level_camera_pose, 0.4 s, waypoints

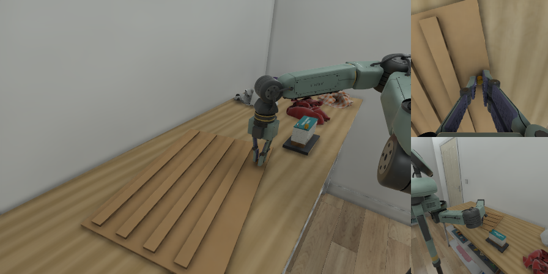R 185 442 637, 0 100 0, 79 0 -62, 12. Base. Camera 479, 0 49 87, 100 0 0
R546611409500600500579500438012 B500500500

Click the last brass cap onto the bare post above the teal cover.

R571586429500600500579500438000
